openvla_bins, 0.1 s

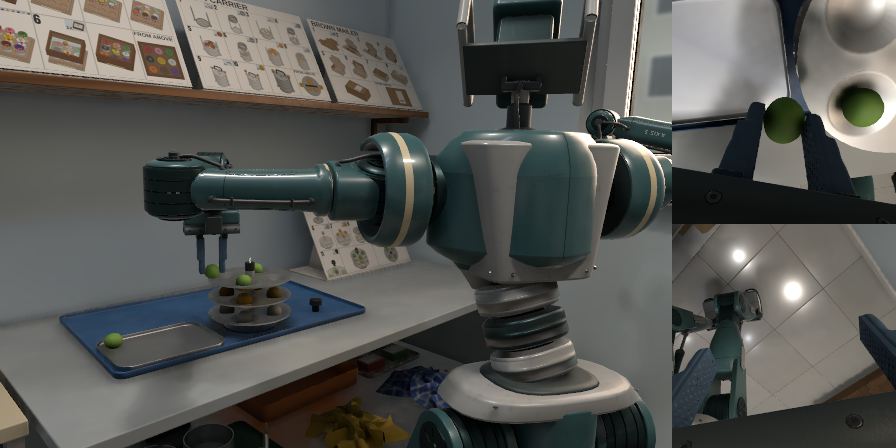R 599 -21 1200, -2 99 15, 97 -2 26, 110. L -260 90 1086, -2 99 15, 94 -3 35, 30. Base. Camera 419, 2 -99 -15

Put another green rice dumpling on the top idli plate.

128 128 128 128 128 128 255 146 123 140 128 106 126 68 128 128 128
